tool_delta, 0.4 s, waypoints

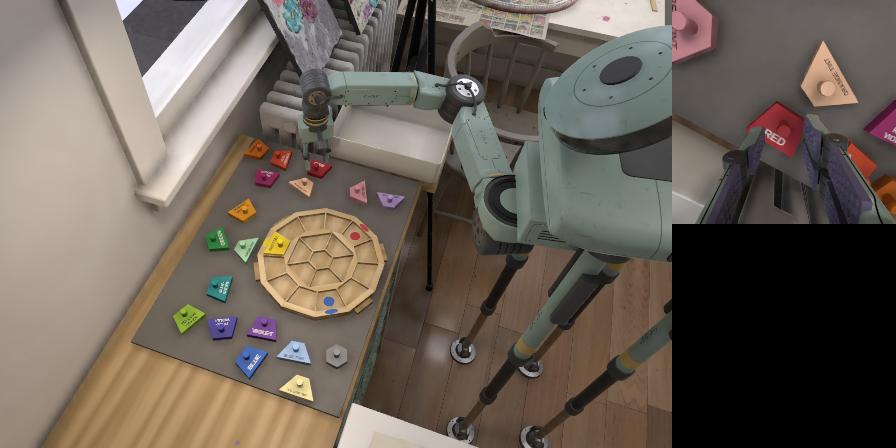R -36 1107 1003, 0 100 0, -97 0 -23, 38. Base. Camera 1172, 1 82 58, 100 -2 0

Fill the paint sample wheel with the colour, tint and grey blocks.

R501499519500500500462 B500500500
